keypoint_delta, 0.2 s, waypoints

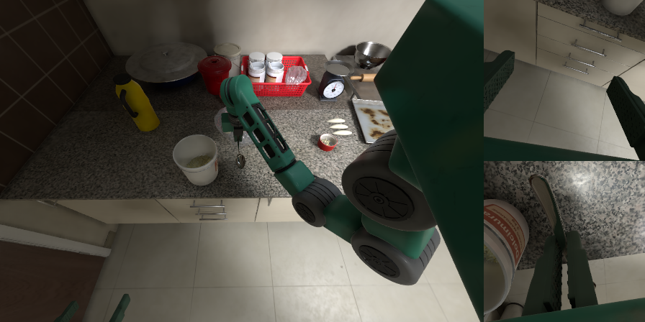R -15 545 471, -1 100 10, 100 0 8, 8. L -324 508 -52, -9 62 78, 99 0 11, 104. Base. Head -80 56. Camera 741, 0 83 56, 100 0 0

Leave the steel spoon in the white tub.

R463480492501497517484497521 L500500500500500499500500499 B500500500 E501500
